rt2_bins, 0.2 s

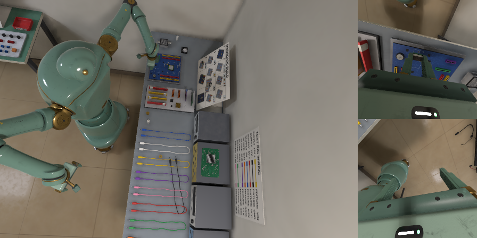R 299 -458 276, 0 0 -100, 0 -100 0, 110. L 311 392 64, 0 0 -100, -34 94 0, 23. Base. Camera 647 -355 1371, 0 34 -94, 91 40 14

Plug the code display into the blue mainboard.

0 128 128 128 128 128 128 0 128 129 123 128 128 128 212 128 128 128
